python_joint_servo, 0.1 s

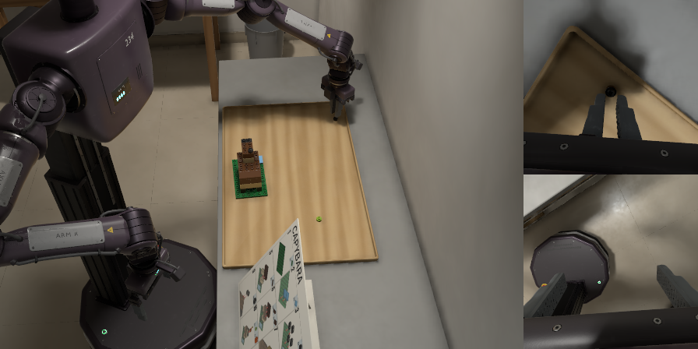R joints 53 77 -83 124 -69 -23 132, 306 -297 129, 0 0 -100, 0 -100 0, 110. L joints 70 47 -120 32 -50 27 -33, 492 569 45, 0 0 -100, 85 -53 0, 13. Torso joints 841. Base. Camera 824 -846 1286, -27 63 -73, 93 37 -3
right.servo_j([0.919, 1.347, -1.457, 2.164, -1.197, -0.400, 2.304])
right.gripper.move(0.110)
left.servo_j([1.216, 0.816, -2.099, 0.565, -0.873, 0.476, -0.570])
left.gripper.move(0.013)
torso.move(0.841)
base.move(0.000, 0.000, 0.000)

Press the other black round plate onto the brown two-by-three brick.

right.servo_j([0.919, 1.348, -1.457, 2.165, -1.196, -0.401, 2.304])
left.servo_j([1.178, 0.782, -2.104, 0.507, -0.848, 0.505, -0.564])
